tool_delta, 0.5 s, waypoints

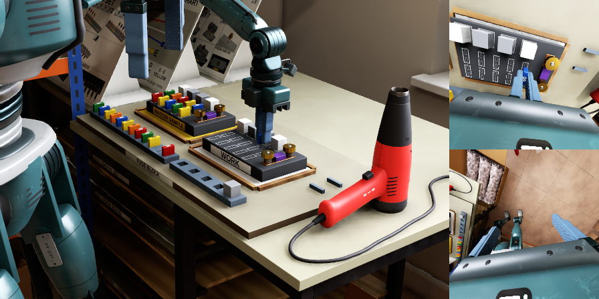R -76 242 844, 0 100 0, -26 0 -96, 110. L 91 619 1512, -1 100 0, 58 1 -81, 8. Base. Camera 1491, 0 40 92, 100 -1 0

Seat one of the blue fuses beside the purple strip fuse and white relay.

R499500500 L500499508500500500492 B500500500
